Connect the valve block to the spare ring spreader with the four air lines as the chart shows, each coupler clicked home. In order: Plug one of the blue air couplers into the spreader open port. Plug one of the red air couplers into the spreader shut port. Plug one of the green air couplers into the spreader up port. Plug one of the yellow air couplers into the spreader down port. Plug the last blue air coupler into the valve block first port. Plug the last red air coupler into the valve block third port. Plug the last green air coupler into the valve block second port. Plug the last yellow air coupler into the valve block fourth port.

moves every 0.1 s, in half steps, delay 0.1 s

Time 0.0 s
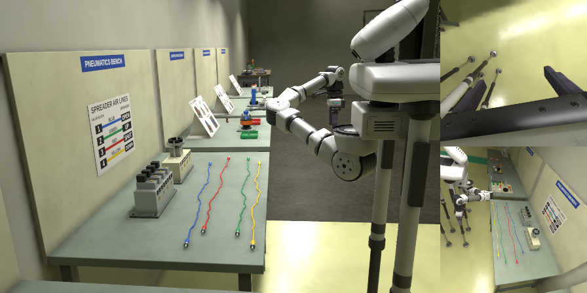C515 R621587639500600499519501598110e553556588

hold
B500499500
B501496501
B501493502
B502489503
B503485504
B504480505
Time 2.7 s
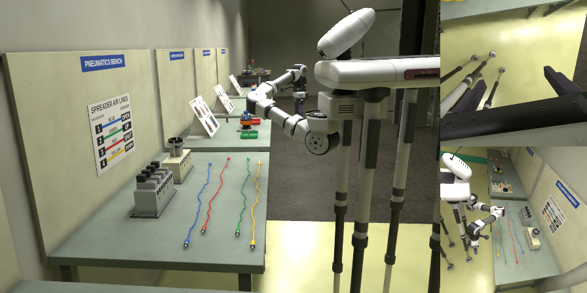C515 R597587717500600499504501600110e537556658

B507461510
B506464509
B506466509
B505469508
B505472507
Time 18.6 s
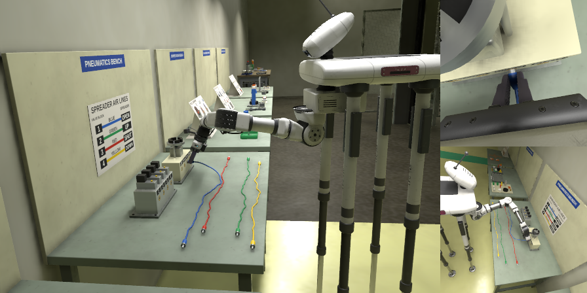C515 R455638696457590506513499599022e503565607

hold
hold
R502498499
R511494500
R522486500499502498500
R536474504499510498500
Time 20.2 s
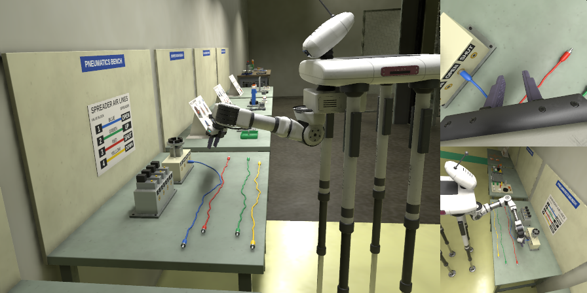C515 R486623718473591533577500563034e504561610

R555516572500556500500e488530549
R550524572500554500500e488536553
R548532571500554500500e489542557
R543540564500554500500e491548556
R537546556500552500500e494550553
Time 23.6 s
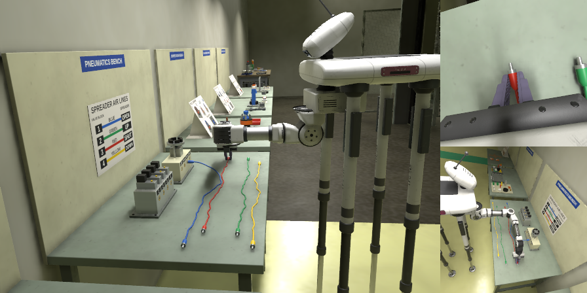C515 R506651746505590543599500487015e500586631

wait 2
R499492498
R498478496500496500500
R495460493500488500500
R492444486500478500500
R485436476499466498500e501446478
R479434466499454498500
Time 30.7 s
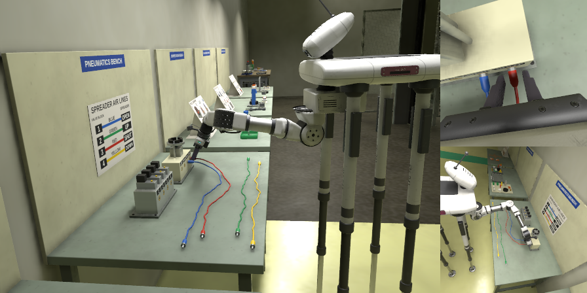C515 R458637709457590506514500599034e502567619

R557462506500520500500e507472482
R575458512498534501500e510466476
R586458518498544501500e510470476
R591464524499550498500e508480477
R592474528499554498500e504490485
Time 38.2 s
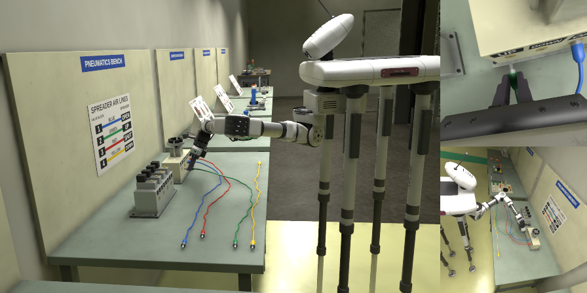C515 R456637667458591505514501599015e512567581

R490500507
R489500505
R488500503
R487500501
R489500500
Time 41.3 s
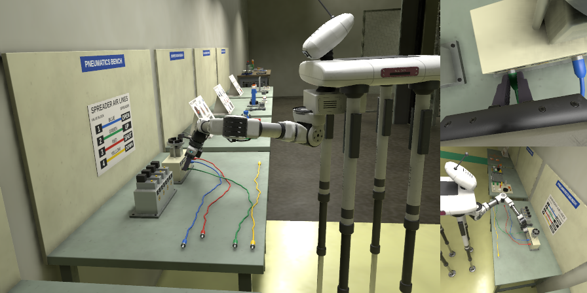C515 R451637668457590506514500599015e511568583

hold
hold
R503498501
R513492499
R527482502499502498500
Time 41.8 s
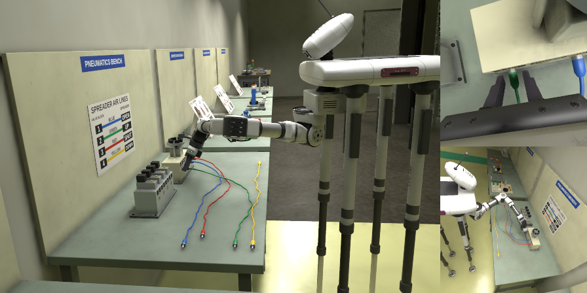C515 R451637668457590506514501599035e511568583

R545468505499508498500
R566458513500518500500e519470479
R590456523500532500500e523468473
R605458533500544500500e522472475
R614466543500552500500e517482480
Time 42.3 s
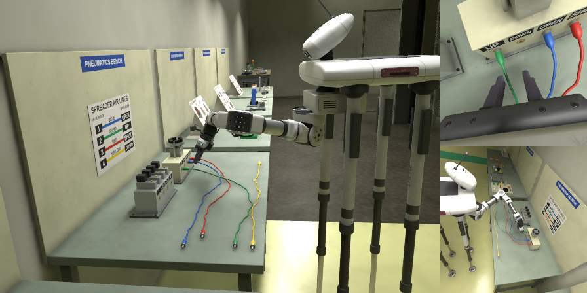C515 R468628672459590512530501595035e515562579

R617476550499556498500e509492490
R618484558499558498500e499500503
R620492562499560498500e490504513
R619500565500560500500e482510525
R617506565500560500500e476514534
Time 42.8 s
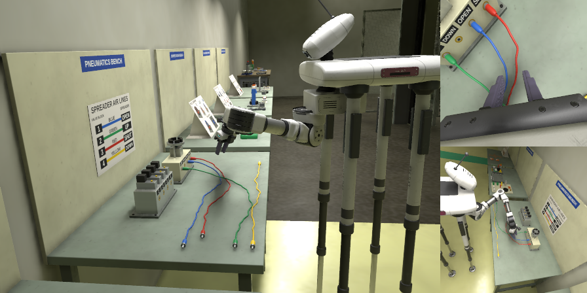C515 R500623688471590532576501565035e515560579

R617512565499560498500e471514545
R614518564499558498500e468516557
R613526565499558498500e465522571
R608532565502558499500e468524577
R601542559502556499500
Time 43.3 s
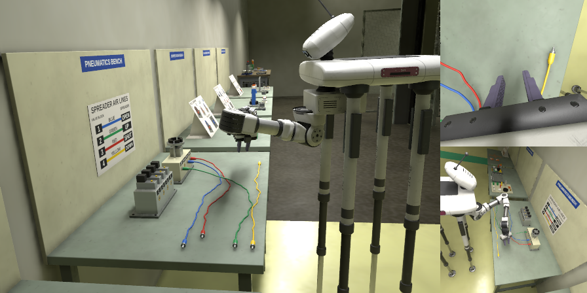C515 R529628705492591542598501518035e507565595

R587548552500550500500
R567550541499538498500
R545544529499526498500
R525530513500514500500
R511518506500506500500
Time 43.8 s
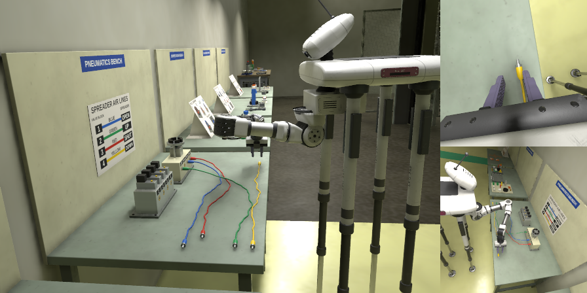C515 R544639714505591542599500488035e502572609

hold
hold
hold
hold
R501504502
R503512503
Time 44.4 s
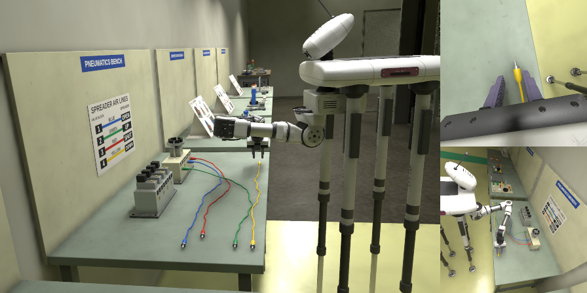C515 R545640715506591542599500487035e501573611

R507520506e496508510
R507526506e497508514
R507530506e497510512
R504530505
R502524504503500501500
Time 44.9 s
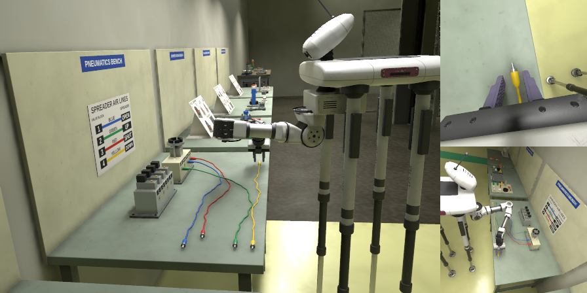C515 R547647716506591542599500486035e501576614

R500518500
R502512499
R500508500
hold
hold
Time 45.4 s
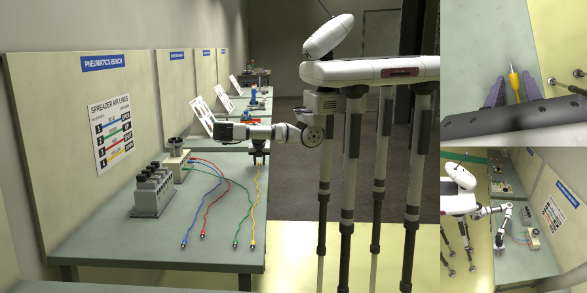C515 R547650716505590543599501487035e500579614

R500500500500500500466
hold
hold
hold
hold
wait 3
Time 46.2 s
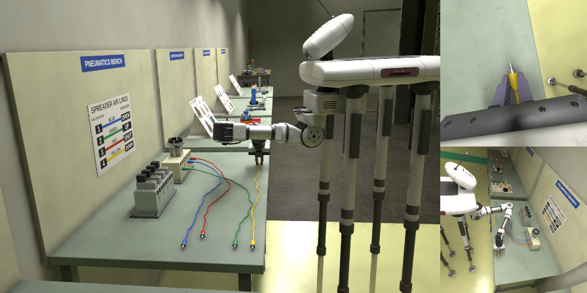C515 R547650716505590543599501487015e500579614

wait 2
R499490498
R494478496500498500500
R483458492500492500500
R472442486500486500500e508460468
R452432475499474498500e514452451
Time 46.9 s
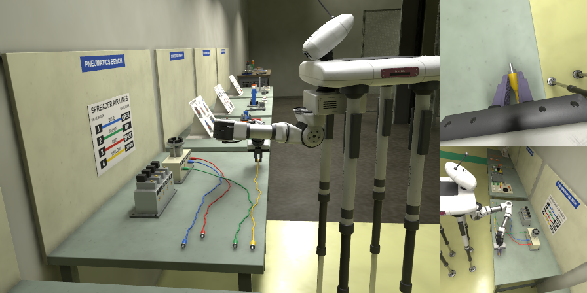C515 R544642715503590543600500492015e501574610

R433434465500462500500
R417446457500450500500
R407460455500446500500e525466435
R401472451500442500500
R398482450498442501500
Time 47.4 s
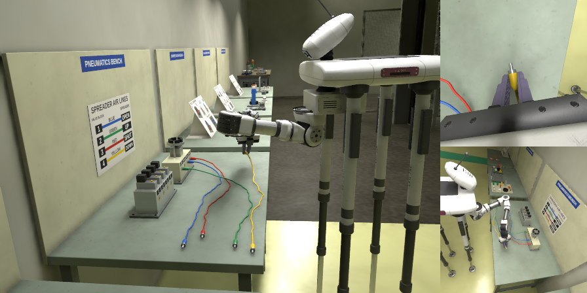C515 R523630704486590540594500534015e507565594

R396490451498442501500
R395498451500442500500e517486464
R395504451500442500500e514488472
R393506452500442500500e510492483
R394510456500442500500e503500492
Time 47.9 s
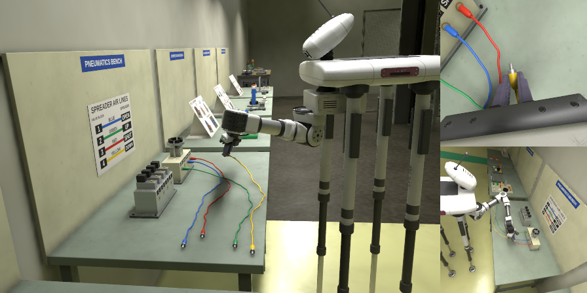C515 R499629692469591529569500573015e511562586

R395514458498442501500e498500501
R397518463498444501500e492506512
R400520469501448502500e490510517
R409522476501458502500e489512520
R421520484500468500500e487516521
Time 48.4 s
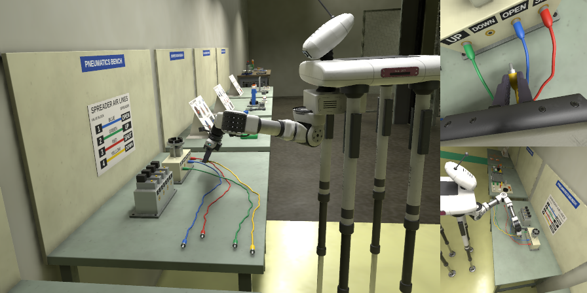C515 R470634681459591509523500597015e510564588

R440516491500482500500e490512517
R458512498500492500500
R476508499
R487504501
R494502501501500502500
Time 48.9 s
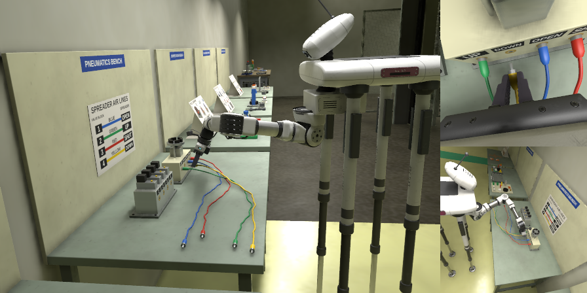C515 R460637680459591506514500599015e508567591

hold
hold
hold
R499500503
R497500503
R493500505
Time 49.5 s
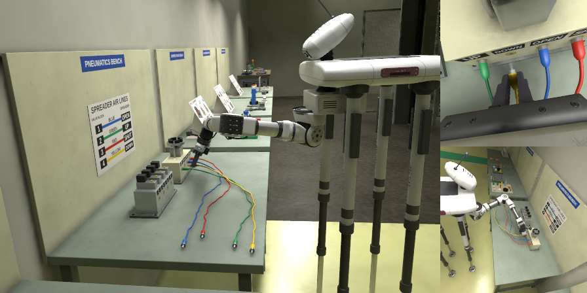C515 R460637680458591506514500599015e508567591

R492500506
R492500506
R492498506
R489498505
R489500505
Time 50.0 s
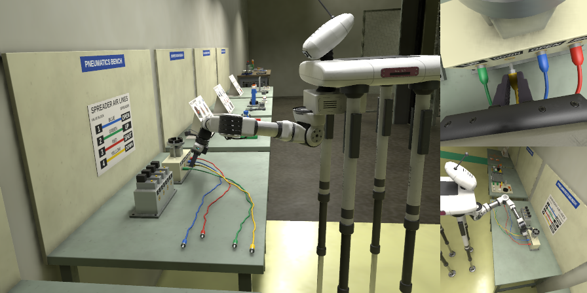C515 R457637681458591506514500599015e507568593

R491500504
R490500502
R490500502
R490500502
R488500503
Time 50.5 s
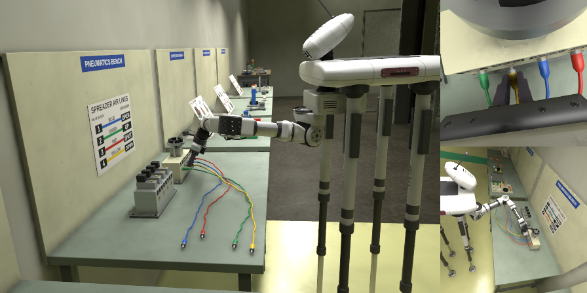C515 R455637682458591506514500599015e506568593

R486500504501500502500
R484500504
R484500504
R480500504
R478500505
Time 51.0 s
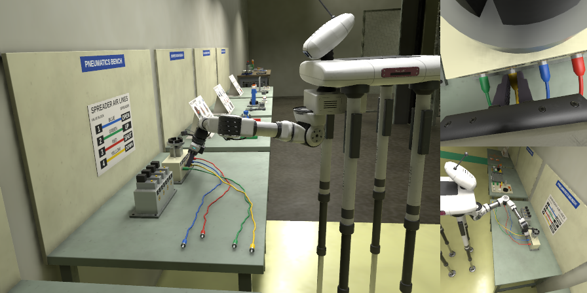C515 R453637682459591505514501599015e506569595

R480500504
R483500505
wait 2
R486500504
R491500504e502492499
R496500502
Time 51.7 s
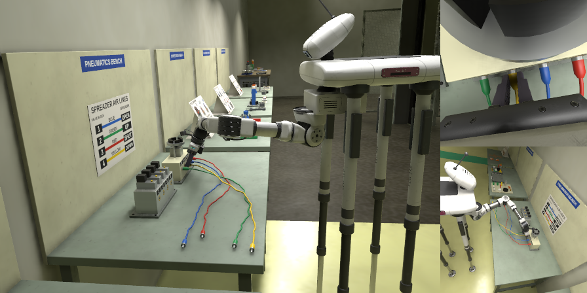C515 R453637682459591505514501599015e506569595

R501500502
R504500500
hold
R507500501
hold
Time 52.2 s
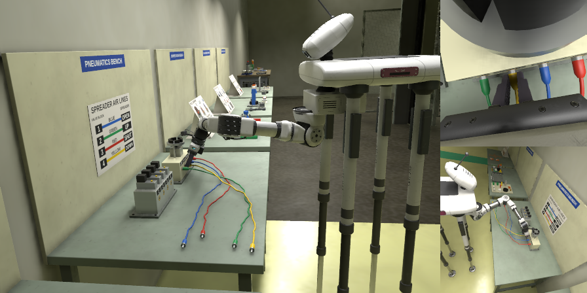C515 R452637682457590506514500599015e506568594

hold
R500500500500500500500
hold
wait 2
R502500499500500500520
hold
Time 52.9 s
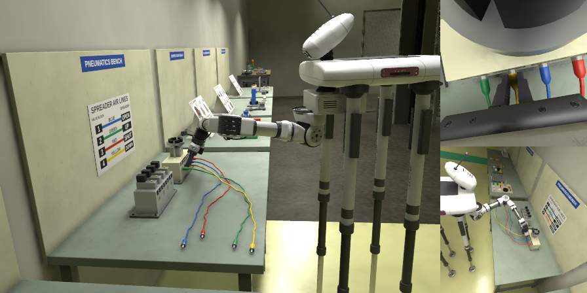C515 R452637682457590506514500599015e506568594

hold
hold
hold
hold
R502498499
R509492496499500498500
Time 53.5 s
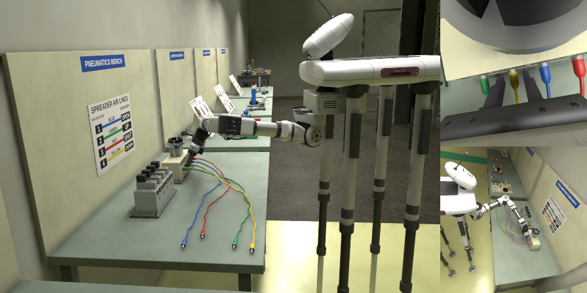C515 R453637682457590506514500599035e506568594

R518482486
R529470466500498500500
R534460442500494500500e530468444
R534456412500486500500e543462427
R533460388499476498500e553462416
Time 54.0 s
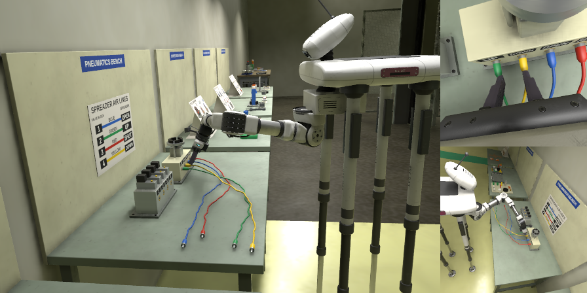C515 R460629671457590504509500600035e512562583

R527468373499468498500e561468413
R519476366500462500500e564478416
R512484360500460500500e563512412
R507488358499458498500e562524417
R502494358499458498500e565516427
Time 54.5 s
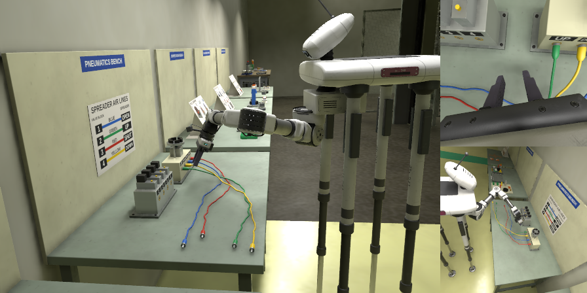C515 R465623640458590492481500598035e526559566

R502496358499458498500e569500438
R502498358500458500500e572496443
R501502358500458500500e568498451
R497504360500458500500e563500458
R497506360500458500500e557504465
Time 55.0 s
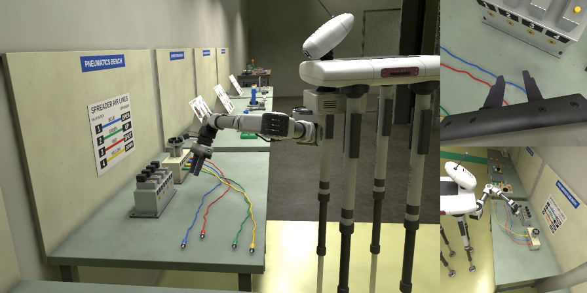C515 R466623604464591478446500584035e544561549

R497506360498458501500e552508469
R497508360497460499500e544506477
R495512361499460498500e539510479
R496514363500458500500e533512481
R496516363500458500500e522514486
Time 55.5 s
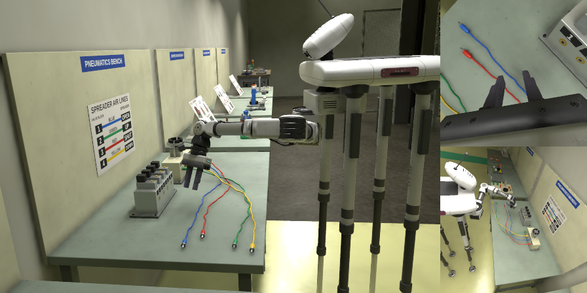C515 R466626564477591465417500556035e558563541

R494518363498460501500e513516490
R493524366498460501500e506518493
R493528371499460503500e498520496
R491532378501462502500e488526498
R493536392500468500500e485530500
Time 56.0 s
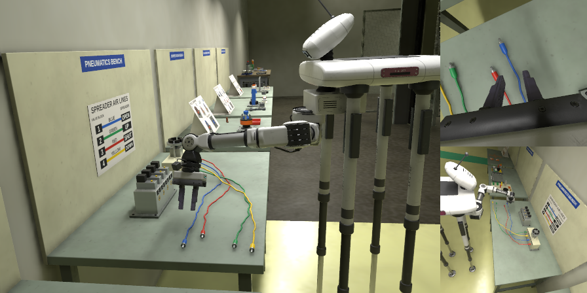C515 R465632530490591459403500524035e560569539

R493540418500476500500e483532501
R495536443498486501500e487524501
R495526467498494501500
R496514486498498501500
R498506496
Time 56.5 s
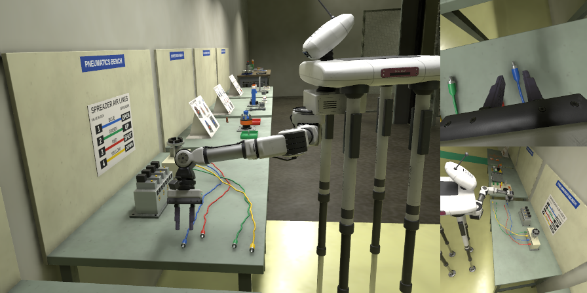C515 R464640517496591458401500511035e557574540

hold
hold
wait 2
R499506498
R498514496500498500500
R498524494500496500500
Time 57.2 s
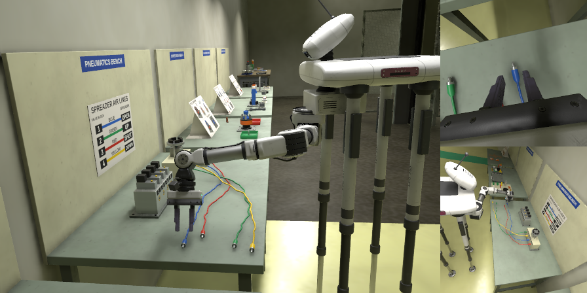C515 R464641516496591458401500511035e556575540

R496528495500496500500
R498532494500496500500
R498532494
R498528496
R499520498
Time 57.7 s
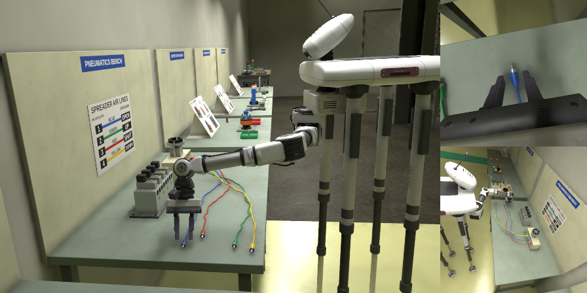C515 R464649515497591458400500508035e555580540

R500514500
R500510500
Re498498501
hold
hold
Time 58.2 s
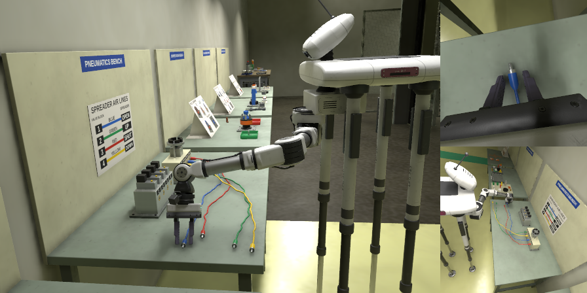C515 R464651515497591458400500508035e554581540

R500500500501500502466
hold
hold
hold
hold
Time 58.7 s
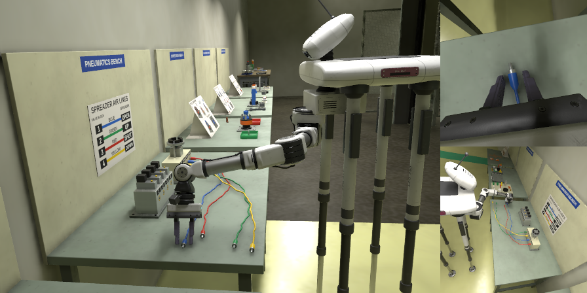C515 R464651515496591458400500508022e555581540

hold
hold
hold
R500492500
R500480504
R500460511499508498500
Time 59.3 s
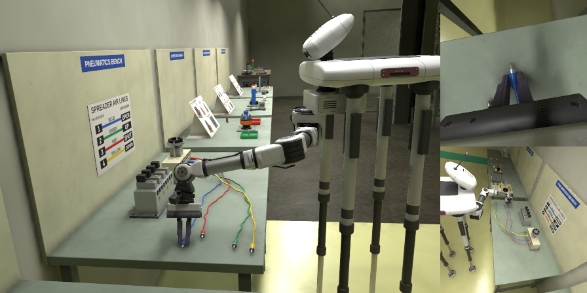C515 R464649515496591458400499508015e555580540

R502446521499518498500e518464497
R503438532500532500500e532456493
R502438545500542500500
R503446558500550500500
R500456567502554499500
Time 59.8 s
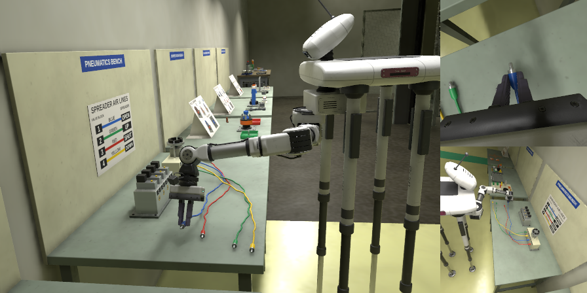C515 R464635524484590460407500537015e563571538

R501470574501556497500e534482492
R501478578499556498500e528484495
R500486581500556500500e522494495
R498494581502556499500e517504495
R494498583502556499500e509506496
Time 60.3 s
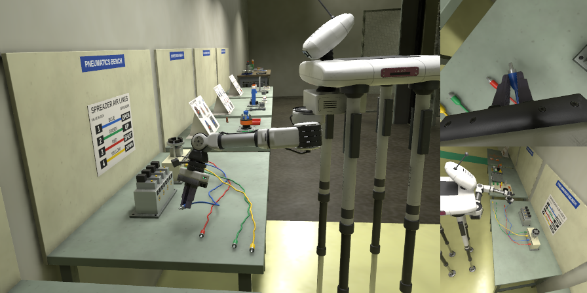C515 R463629544467591473437500577015e569568537

R490504585500556500500e501510497
R486508584500556500500e493516499
R482514581500556500500e485522500
R476518577500556500500e477522503
R470522573500554500500
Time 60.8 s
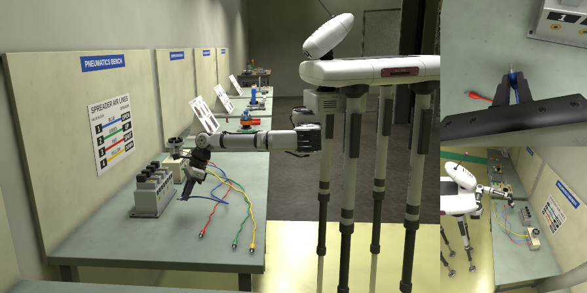C515 R459632565459591492482500598015e567572536

R464522563502546499500
R460522550502536499500
R462518534500524500500
R470516521500514500500
R481510510
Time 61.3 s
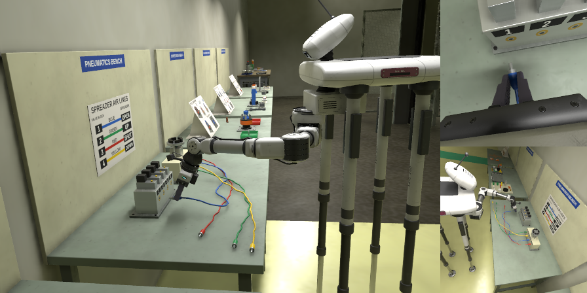C515 R450637577459591505511500599015e557579539

R488506503
hold
hold
hold
R498500501
R496500502
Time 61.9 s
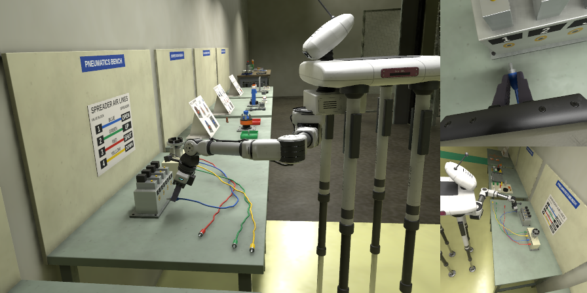C515 R448638577459591505512500599015e556579539

R494500501498502501500
R490498502e496496502
R488498503501500502500e494496502
R489500505501500502500e494500502
R489502505e491502504
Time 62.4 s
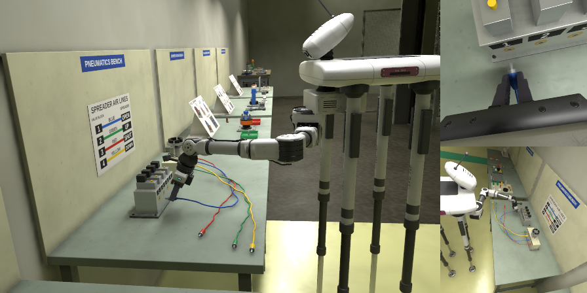C515 R446637578458591505512500599015e554579540

R486500504501502502500e493502503
R488498503
R488500503
R488500503
R488500503
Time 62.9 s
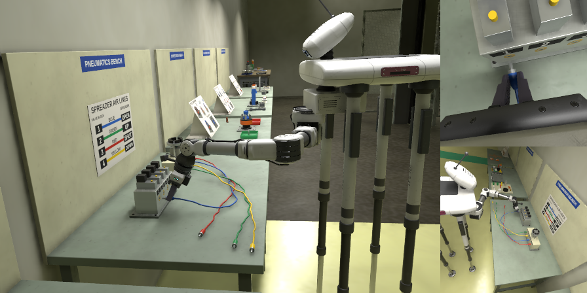C515 R443637579457590506513500599015e552580541

R488498503501502502500
R489498505
R488500503
R488500503
R487498501
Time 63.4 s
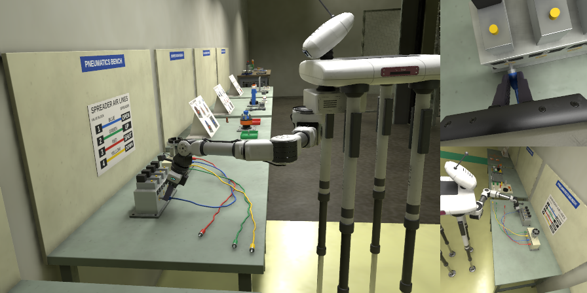C515 R440638579457590506514500599015e549580542

R486500502
R484500503
R484500503
R479500502
R477500503
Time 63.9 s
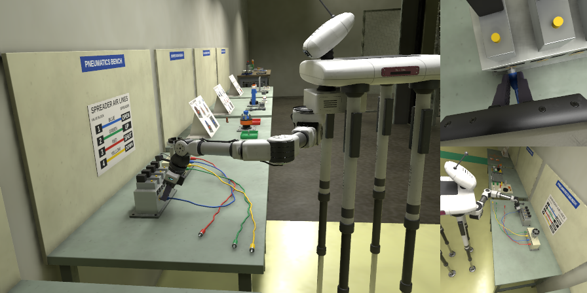C515 R438637580458590507514499599015e547581544

R479500502
R479500502
R477500503
hold
R480500504
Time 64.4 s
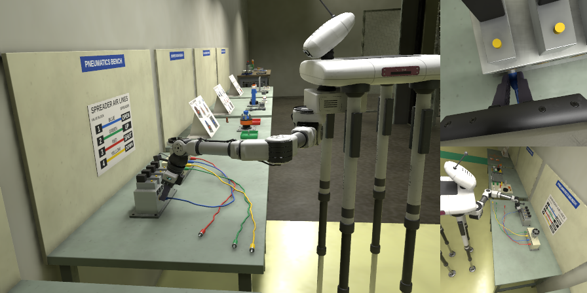C515 R438637580459591506514499599015e546581544

R486500502
R490500502
R494500501e506494498
R498500501
R503500501
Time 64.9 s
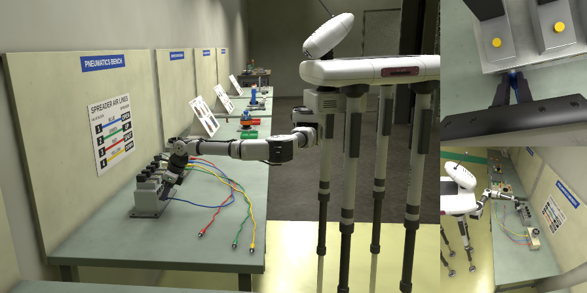C515 R438637580457590507514500599015e547580544

hold
hold
hold
R500500500
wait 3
R502500499500500500520
hold
